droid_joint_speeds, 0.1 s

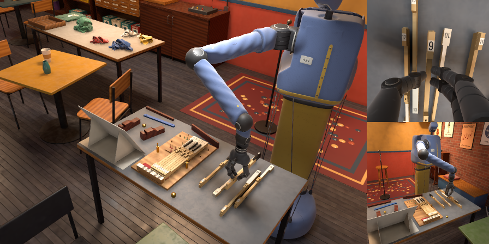R joints 87 39 -115 104 -64 -9 -103, 697 -219 97, 0 -1 -100, -22 -98 1, 6, tips 0 -14 176, 15 15 178, -15 15 178. Torso joints 861. Base. Camera 1999 88 1293, -75 -37 -55, -45 89 2

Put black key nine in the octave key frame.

[0.06, 0.31, -0.03, 0.02, 0.01, 0.05, -0.29, 1.00, 0.000, 0.000, 0.000, 0.000, 0.000, 0.000, 0.000, 0.000, 0.000, 0.000, 0.000, 0.000, 0.00]
